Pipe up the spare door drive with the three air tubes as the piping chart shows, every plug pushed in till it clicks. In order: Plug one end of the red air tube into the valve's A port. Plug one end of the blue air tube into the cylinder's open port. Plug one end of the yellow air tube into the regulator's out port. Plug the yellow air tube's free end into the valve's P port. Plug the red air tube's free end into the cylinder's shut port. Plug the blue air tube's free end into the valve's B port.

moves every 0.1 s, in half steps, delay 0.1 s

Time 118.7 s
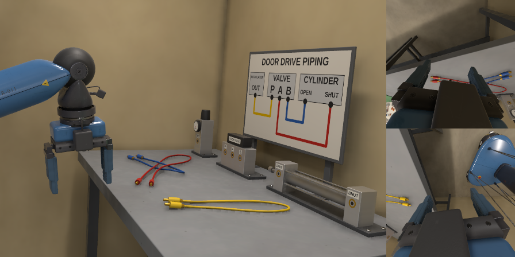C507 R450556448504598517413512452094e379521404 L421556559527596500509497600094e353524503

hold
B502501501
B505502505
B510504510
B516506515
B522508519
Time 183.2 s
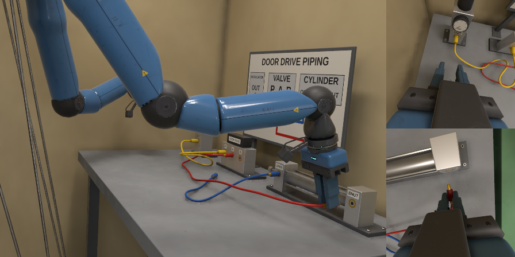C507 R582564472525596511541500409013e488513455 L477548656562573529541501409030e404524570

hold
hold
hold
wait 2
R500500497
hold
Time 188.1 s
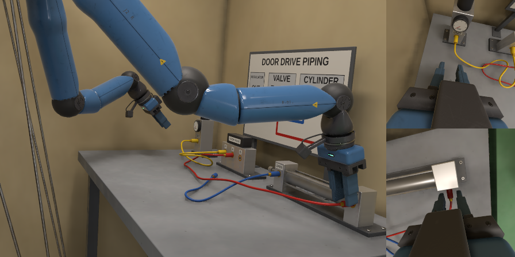C507 R590560474525596511542500409029e495508456 L477549656562573529541501409030e404524570

R446472542505488496500
R442488573506484495500
R442498585506480495500
R444502587506480495500
R442502588508480494500
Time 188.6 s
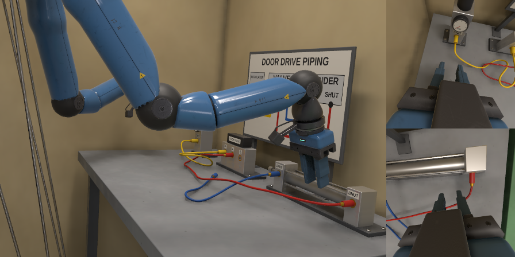C507 R575555489527594520554502416029e482516459 L477548656562573529542501409030e404524570

R442500588508480494500
R442500585508480494500
R442500585508480494500
R444498587508480494500
R444498587508480494500
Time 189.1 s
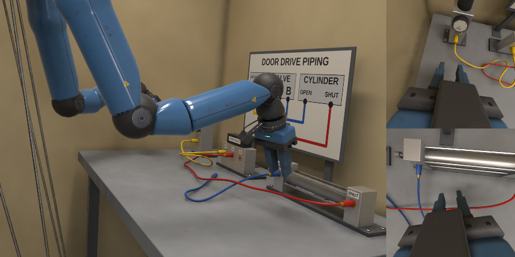C507 R558556514528591531569504428029e470521463 L477548656562573529542501409030e404524570

R442500585508480494500
R442500585508480494500
R442500585508480494500
R441498587508480494500
R441498587508480494500
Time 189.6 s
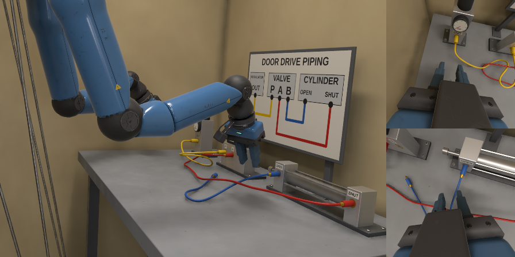C507 R542555537526587543582503443029e463523467 L477548656562573529542501409030e404524570

R444502584508480494500
R447508582508480494500
R452514578508480494500
R460524572506482495500
R468530563506484495500
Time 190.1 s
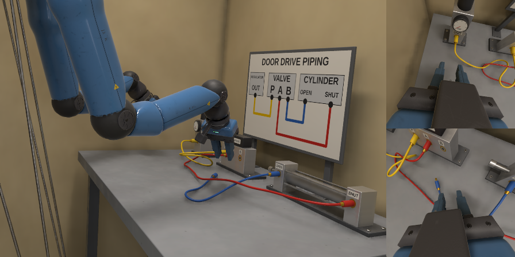C507 R526559562522582554592501461029e460522472 L477548656562573529542501409030e404524570

R478528547506488495500
R488524530503492498500
R495514514502496499500
hold
hold
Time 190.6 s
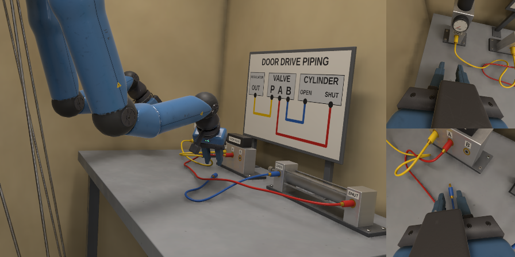C507 R522564570520580557594500467029e460522474 L477549656562573529542501409030e404524570

hold
hold
R502516506
R504534515502500499500
R505538516
R504536515502500499500
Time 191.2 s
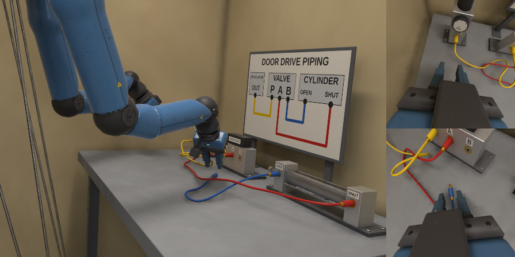C507 R523570572520579558594500467029e461521476 L477548656562573529542501409030e404524570

R504530512
R503522508
R501510504
hold
R500500500
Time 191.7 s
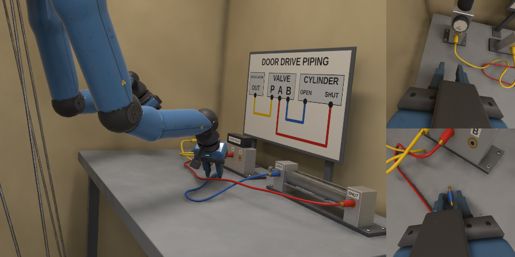C507 R524575574520579558594500467029e462520478 L477548656562573529541501409030e404524570

R500500500500500500470
R500500500
hold
R500500500
hold
hold
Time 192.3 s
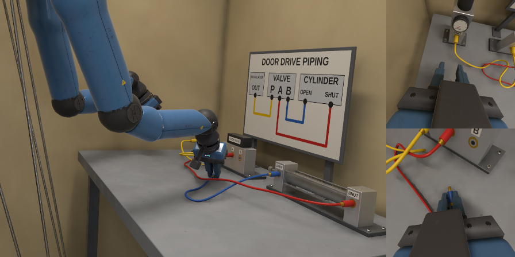C507 R524575574520579558594500467013e462520478 L477548656562573529541501409030e404524570

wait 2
R502478499500504500500
R502458499500510500500
R500450503500518500500
R498450507500526500500
R497468510500530500500
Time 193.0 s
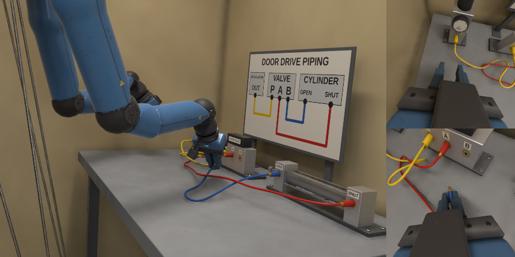C507 R524565575528579555589500455013e460520478 L477548656562573529541501409030e404524570

R497488510500534500500
R496496511500536500500
R496496511498534501500
R495496509498534501500
R496498508500536500500
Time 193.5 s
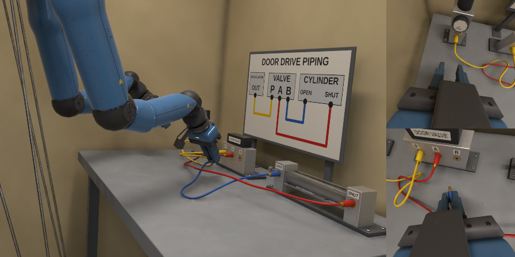C507 R523564578545579541567500426013e458519483 L477548656562573529542501409030e404524570

R499498511500534500500
R504498515498532501500
R522498521498530501500
R539498528500526500500
R541498526500516500500
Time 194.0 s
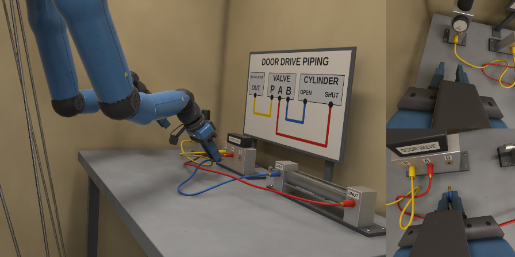C507 R528563584555579527544500410013e461512495 L477548656562573529542501409030e404524570

R533500520501508502500
R517498509501504502500
hold
R499498498
hold
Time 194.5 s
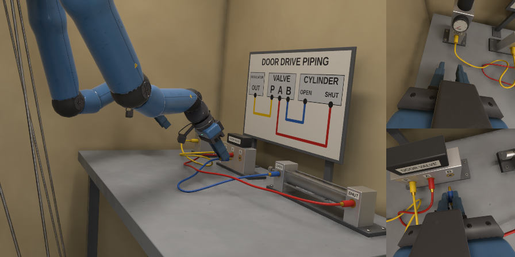C507 R532563586555580525542500409013e464508500 L477548656562573529541501409030e404524570

hold
hold
hold
hold
hold
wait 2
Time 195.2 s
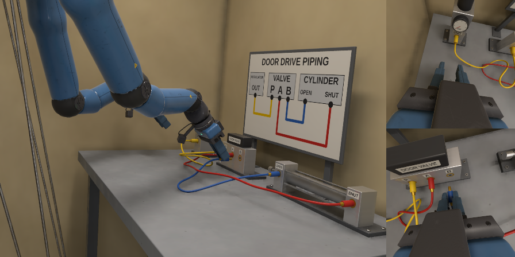C507 R532563586555580526542500409013e464508500 L477548656562573529541501409030e404524570

R513498500
R524494502499500498500
R525494503
R522496503
R517498502
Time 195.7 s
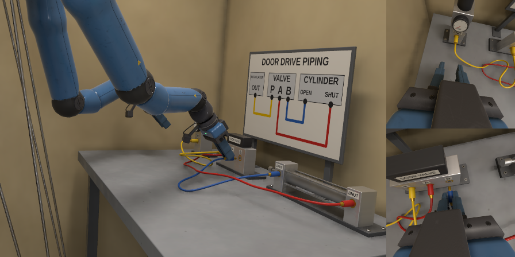C507 R537563586556579525542499409013e467505502 L477548656562573529542501409030e404524570

R512498506
R513498507
R515498506
R516498508
R520498510
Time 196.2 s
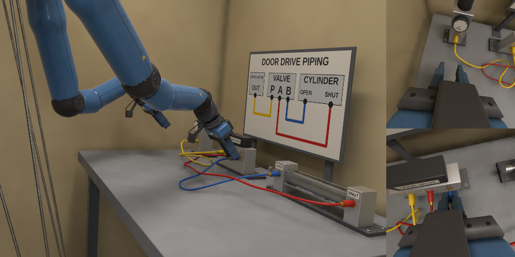C507 R541562588555580525542499409013e470500505 L477548656562573529542501409030e404524570

R523498510
R524498512
hold
hold
R507498502
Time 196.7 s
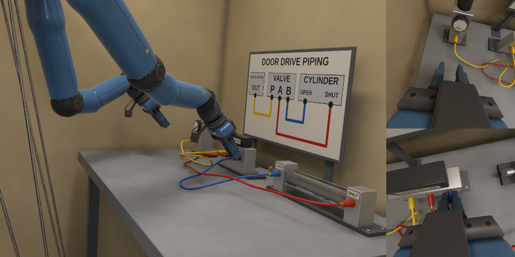C507 R542563588554580524542499409013e472497507 L477548656562573529542501409030e404524570

R497498500
R496498498
hold
R497498500502500499500
hold
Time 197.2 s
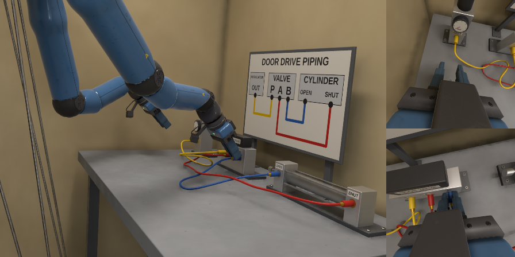C507 R542562588556579525542500409013e471500506 L477548656562573529541501409030e405524570

hold
hold
R497498500500500500516
R500500500
hold
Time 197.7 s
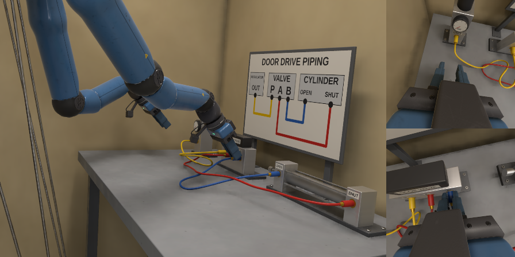C507 R542563588556579525542500409013e471500506 L477548656562573529541501409030e404524570

R497498500
R493490498
R487482493
R475468487
R463458478500500500510
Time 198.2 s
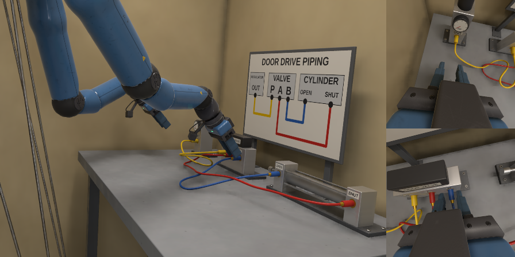C507 R539558587556579525542500409029e468504502 L477549656562573529541501409030e404524570

R453454463
R445456449500500500509
R441460440
R441462440500502500508
R446466443
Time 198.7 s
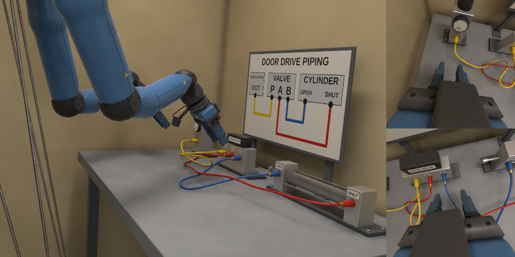C507 R524546573556579526542500409056e457517488 L477548656562573529541501409030e404524570

R454470450497500500503
R463476463
R475484474
R487492487
hold
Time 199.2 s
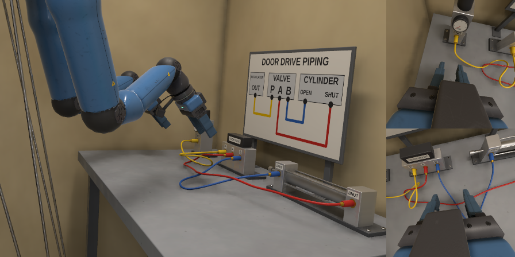C507 R515541564556579525542499409059e452521480 L477548656562573529541501409030e404524570

hold
hold
hold
hold
hold
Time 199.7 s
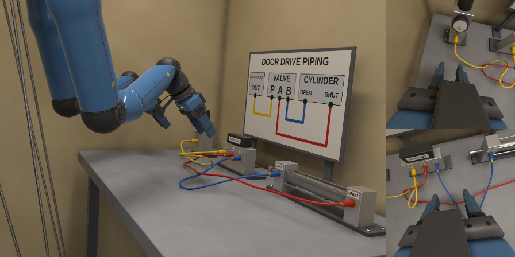C507 R515541564556579525542499409059e452521480 L477548656562573529541501409030e404524570

hold
hold
hold
hold
hold
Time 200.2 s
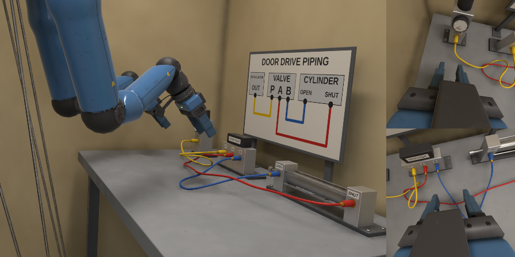C507 R515541564556579525542499409059e452521480 L477548656562573529541501409030e404524570

done
